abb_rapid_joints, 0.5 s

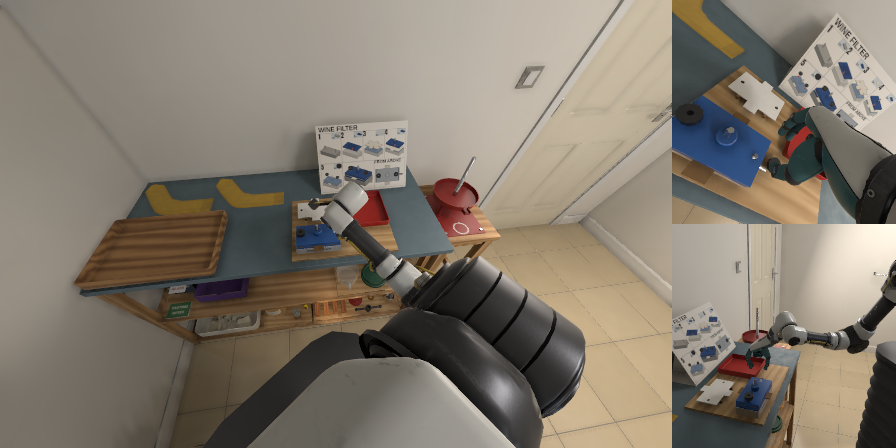R joints 3 28 105 6 -77 38, 452 -414 930, 0 0 -100, 85 -53 0, 44, tips 15 17 124, 24 77 126, 6 77 125, -10 40 66, -21 39 60. Torso joints 440. Base. Head -41 50. Camera 50 -55 1539, 49 -42 -77, -65 -76 0
MoveAbsJ [3.4,27.6,105.2,5.8,-77.3,38.5], vmax, fine, tool0;
g_MoveTo 44.5;
Set_thumb [15.2,17.1,124.3];
Set_index [23.6,76.7,125.6];
Set_middle [5.9,76.5,124.9];
Set_ring [-9.6,40.0,66.0];
Set_little [-21.2,38.9,59.5];
Set_torso [440.1];
Set_base [0.0,0.0,0.0];
Set_head [-40.7,49.7];

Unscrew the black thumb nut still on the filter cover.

MoveAbsJ [16.0,7.4,96.9,-22.4,-89.7,49.8], vmax, fine, tool0;
Set_thumb [14.8,16.7,124.4];
Set_ring [-9.7,40.8,65.4];
Set_little [-20.6,39.3,59.7];
Set_base [-0.1,0.1,0.0];
